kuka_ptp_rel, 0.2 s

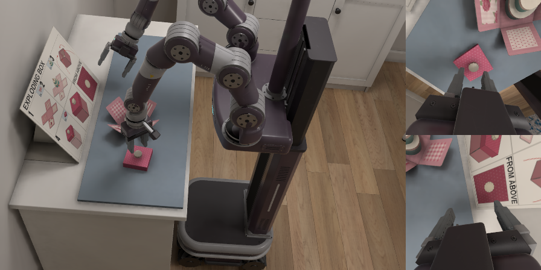R joints 13 49 -3 113 -83 -27 -21, 540 -200 108, 46 35 -81, 87 -1 49, 93. L joints -3 23 29 106 0 21 -50, 400 168 94, -1 0 -100, -79 -61 1, 42. Torso joints 740. Base. Camera 265 1143 1315, -6 -65 -76, -100 -2 9

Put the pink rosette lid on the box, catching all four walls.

R: PTP_REL {A1 0.01, A2 -0.04, A3 0.02, A4 0.04, A5 0.06, A6 -0.01, A7 -0.07}
L: PTP_REL {A1 -0.08, A2 2.79, A3 1.50, A4 -1.32, A5 0.04, A6 -2.96, A7 0.04}
L: GRIP(40.8)
